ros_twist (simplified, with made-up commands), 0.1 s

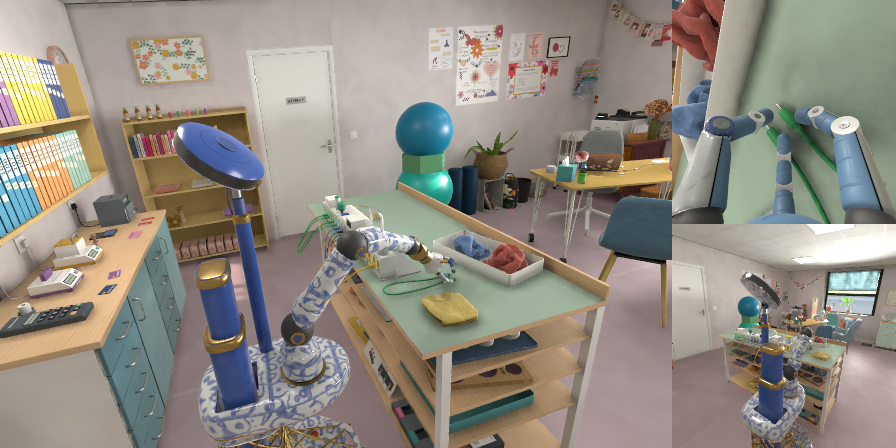R 712 153 892, 71 5 -70, -70 -5 -72, 29, tips 0 -23 147, 20 11 146, -20 12 146. Base. Camera 0 -1013 1660, 20 91 -36, 97 -25 -8

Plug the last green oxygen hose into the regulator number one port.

twist: {linear: {x: 0.017, y: 0.002, z: -0.039}, angular: {x: 0.00, y: 0.00, z: 0.00}}
gripper: {position: 0.030}
thumb: {thumb_x: 0.000, thumb_y: 0.000, thumb_z: 0.000}
index: {index_x: 0.000, index_y: 0.000, index_z: 0.000}
middle: {middle_x: 0.000, middle_y: 0.000, middle_z: 0.000}
cmd_vel: {linear: {x: 0.000, y: 0.000}, angular: {z: 0.00}}
